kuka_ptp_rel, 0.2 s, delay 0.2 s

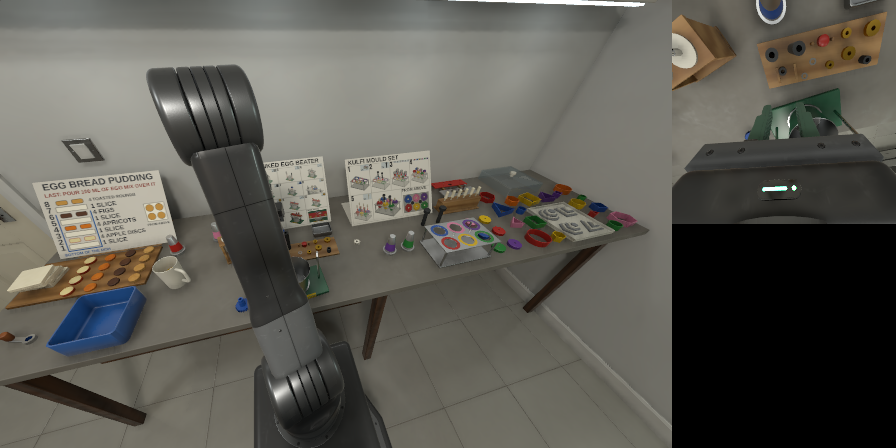R joints -14 31 92 -3 59 24, 516 38 155, -1 -6 -100, -14 -99 6, 34. Torso joints 474. Base. Camera -87 -22 685, 74 -20 -65, -27 -96 0

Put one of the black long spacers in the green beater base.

PTP_REL {A1 1.10, A2 2.64, A3 -3.67, A4 1.37, A5 0.68, A6 -4.20}
